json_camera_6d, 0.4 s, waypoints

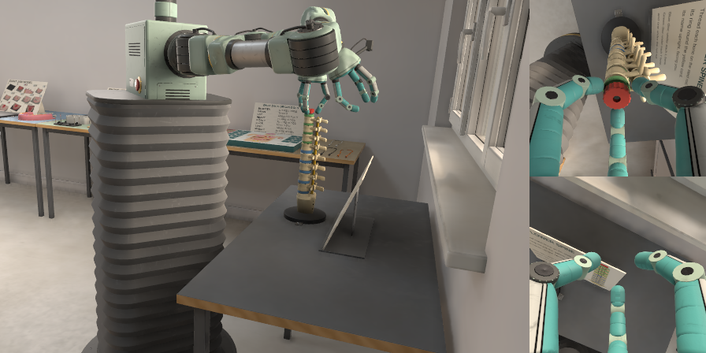R 268 -204 1190, 55 81 20, -30 41 -86, 44, tips 0 -30 146, 26 15 147, -26 15 146. L 150 -224 1476, -5 96 26, 99 2 10, 37, tips 0 26 147, 23 -13 146, -23 -14 147. Base. Camera 523, 5 -97 -25
{"right": {"position": [0.268, -0.204, 1.190], "rotation": [0.778, -0.417, -0.469, -0.297, 0.414, -0.860], "gripper": 0.044, "thumb": [0.000, -0.030, 0.146], "index": [0.026, 0.015, 0.147], "middle": [-0.026, 0.015, 0.146]}, "left": {"position": [0.150, -0.224, 1.476], "rotation": [-0.094, -0.263, 0.960, 0.994, 0.025, 0.104], "gripper": 0.037, "thumb": [0.000, 0.026, 0.147], "index": [0.023, -0.013, 0.146], "middle": [-0.023, -0.014, 0.147]}, "base": [0.000, 0.000, 0.000]}

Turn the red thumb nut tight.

{"right": {"position": [0.268, -0.204, 1.190], "rotation": [0.778, -0.417, -0.469, -0.297, 0.414, -0.861], "gripper": 0.044, "thumb": [0.000, -0.030, 0.146], "index": [0.026, 0.015, 0.147], "middle": [-0.025, 0.014, 0.147]}, "left": {"position": [0.150, -0.225, 1.476], "rotation": [-0.907, -0.155, 0.391, 0.417, -0.212, 0.884], "gripper": 0.037, "thumb": [0.000, 0.026, 0.146], "index": [0.023, -0.013, 0.147], "middle": [-0.023, -0.013, 0.147]}, "base": [0.000, 0.000, 0.000]}
